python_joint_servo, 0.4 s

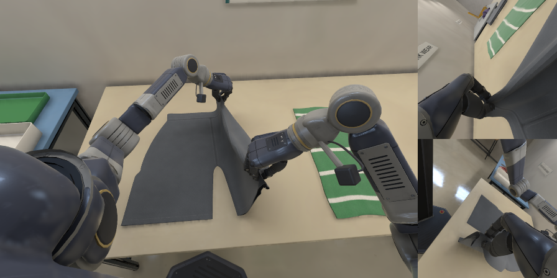R joints 20 60 -56 102 87 -99 -38, 351 5 1012, 1 -4 -100, -38 92 -4, 0, tips 14 38 125, 18 53 126, 5 52 126, -12 47 122, -28 48 109. L joints 36 61 -54 57 72 -58 -59, 685 229 918, 31 5 -95, -55 82 -13, 2, tips 15 -34 125, 21 -50 126, 5 -51 126, -13 -47 122, -28 -49 110. Torso joints 582. Base. Head 24 52. Camera 103 31 1437, 56 25 -79, 41 -91 0
right.servo_j([0.342, 1.052, -0.984, 1.785, 1.527, -1.733, -0.660])
right.gripper.move(0.000)
right.move_thumb(0.014, 0.038, 0.125)
right.move_index(0.018, 0.053, 0.126)
right.move_middle(0.005, 0.052, 0.126)
right.move_ring(-0.012, 0.047, 0.122)
right.move_little(-0.028, 0.048, 0.109)
left.servo_j([0.625, 1.057, -0.950, 0.992, 1.248, -1.020, -1.023])
left.gripper.move(0.002)
left.move_thumb(0.015, -0.034, 0.125)
left.move_index(0.021, -0.050, 0.126)
left.move_middle(0.005, -0.051, 0.126)
left.move_ring(-0.013, -0.047, 0.122)
left.move_little(-0.028, -0.049, 0.110)
torso.move(0.582)
base.move(0.000, 0.000, 0.000)
head.move(0.417, 0.907)

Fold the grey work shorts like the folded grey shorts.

right.servo_j([0.247, 1.101, -0.997, 1.786, 1.527, -1.688, -0.574])
right.move_thumb(0.019, 0.070, 0.108)
right.move_index(0.019, 0.035, 0.117)
right.move_middle(0.005, 0.042, 0.121)
right.move_ring(-0.012, 0.048, 0.122)
left.servo_j([0.681, 1.062, -0.962, 1.022, 1.288, -1.051, -1.053])
left.gripper.move(0.000)
left.move_thumb(0.019, -0.069, 0.109)
left.move_index(0.019, -0.031, 0.117)
left.move_middle(0.005, -0.040, 0.121)
left.move_ring(-0.012, -0.047, 0.122)
left.move_little(-0.028, -0.049, 0.109)
torso.move(0.581)
